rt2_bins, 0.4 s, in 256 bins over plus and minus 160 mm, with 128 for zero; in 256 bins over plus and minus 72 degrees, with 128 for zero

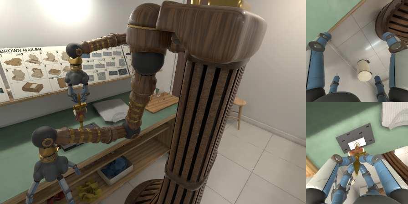R 570 223 303, 0 0 -100, -97 -25 0, 21, tips 0 -20 179, 22 0 179, 0 21 179, -21 0 179. L 306 550 67, 0 0 -100, 0 -100 0, 195, tips 0 110 179, 110 0 179, 0 -110 179, -110 0 179. Base. Camera -283 774 791, 47 -76 -45, -82 -56 10

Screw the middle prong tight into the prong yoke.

0 128 128 128 128 128 128 245 128 130 128 123 128 127 128 123 127 133 128 127 128 128 128 128 128 128 0 128 128 128 128 128 128 128 128 128 128 128 128 128 128 128
